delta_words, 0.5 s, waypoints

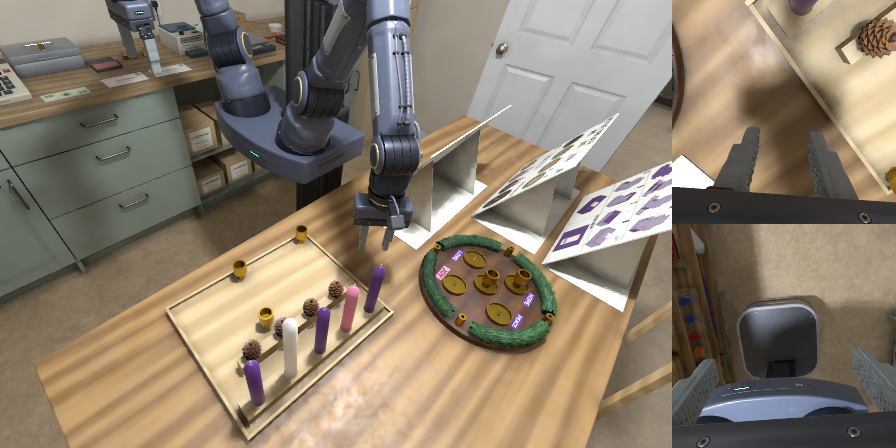R -417 307 817, 0 100 0, -72 0 70, 110. L 129 535 499, 0 100 -1, -100 0 0, 39. Base. Camera 643, 6 69 72, 100 -9 0

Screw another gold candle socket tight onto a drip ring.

R right 0 tipaway 0 L left 149 down 9 away 80 ccw 34 B500500500
